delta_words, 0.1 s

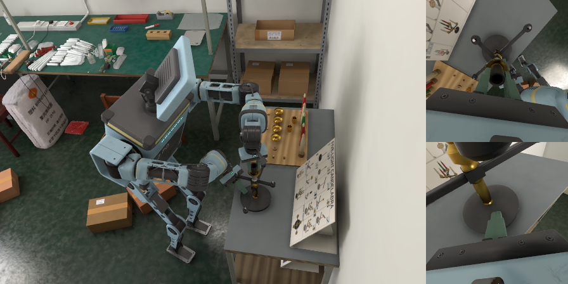R -19 1413 955, 59 54 -61, -72 1 -69, 0. L 31 1196 928, 0 100 0, -98 0 -19, 28. Base. Camera 1445, -9 73 67, 99 12 0

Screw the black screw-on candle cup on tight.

R down 16 near 4 tipaway 1 tipleft 2 L right 2 down 2 near 2 cw 1 close 13
